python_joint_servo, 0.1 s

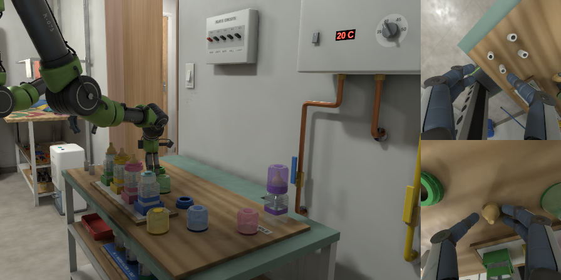R joints -27 19 63 35 -58 119, 537 74 41, 0 0 -100, -24 -97 0, 39, tips 0 -29 145, 12 27 146, -12 27 146. L joints 35 -10 122 40 -101 111, 379 348 184, 0 0 -100, 69 -72 0, 55, tips 0 37 145, 12 -36 146, -12 -36 147. Torso joints 689. Base. Camera 11 -1039 400, 57 80 -18, 81 -58 2
right.servo_j([-0.475, 0.337, 1.094, 0.604, -1.020, 2.069])
right.gripper.move(0.039)
right.move_thumb(0.000, -0.029, 0.145)
right.move_index(0.012, 0.027, 0.146)
right.move_middle(-0.012, 0.027, 0.146)
left.servo_j([0.619, -0.172, 2.124, 0.705, -1.771, 1.929])
left.gripper.move(0.055)
left.move_thumb(0.000, 0.037, 0.145)
left.move_index(0.012, -0.036, 0.146)
left.move_middle(-0.012, -0.036, 0.147)
torso.move(0.689)
base.move(0.000, 0.000, 0.000)

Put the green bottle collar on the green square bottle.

right.servo_j([-0.475, 0.343, 1.058, 0.616, -0.994, 2.048])
right.gripper.move(0.031)
right.move_thumb(0.000, -0.024, 0.145)
right.move_index(0.012, 0.023, 0.146)
right.move_middle(-0.012, 0.023, 0.146)
left.gripper.move(0.056)
